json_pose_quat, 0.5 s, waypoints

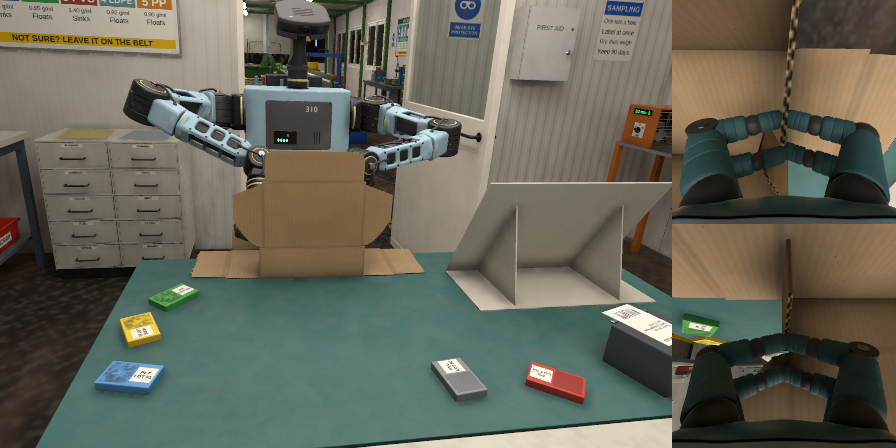R 525 -124 935, 70 0 -72, 0 100 1, 0, tips 19 -4 107, 19 6 108, -19 4 107, -19 -5 107. L 456 112 891, 3 -2 -100, 3 100 -2, 0, tips 18 7 106, 19 -7 105, -19 -5 100, -19 6 105. Base. Camera 1522 -133 1347, -93 17 -34, 16 99 4
{"right": {"position": [0.525, -0.124, 0.935], "rotation": [0.376, 0.003, 0.927, 0.003], "gripper": 0.000, "thumb": [0.019, -0.004, 0.107], "index": [0.019, 0.006, 0.108], "middle": [-0.019, 0.004, 0.107], "ring": [-0.019, -0.005, 0.107]}, "left": {"position": [0.456, 0.112, 0.891], "rotation": [0.015, 0.015, 1.000, -0.011], "gripper": 0.000, "thumb": [0.018, 0.007, 0.106], "index": [0.019, -0.007, 0.105], "middle": [-0.019, -0.005, 0.100], "ring": [-0.019, 0.006, 0.105]}, "base": [0.000, 0.000, 0.000]}

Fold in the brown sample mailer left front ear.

{"right": {"position": [0.530, -0.123, 0.931], "rotation": [0.372, 0.002, 0.928, 0.001], "thumb": [0.019, 0.010, 0.096], "index": [0.019, -0.014, 0.087], "middle": [-0.019, -0.014, 0.088], "ring": [-0.019, 0.014, 0.088]}, "left": {"position": [0.462, 0.112, 0.888], "rotation": [0.014, 0.016, 1.000, -0.015], "thumb": [0.018, 0.004, 0.105], "index": [0.019, -0.002, 0.103], "middle": [-0.019, -0.002, 0.104], "ring": [-0.019, 0.002, 0.103]}}
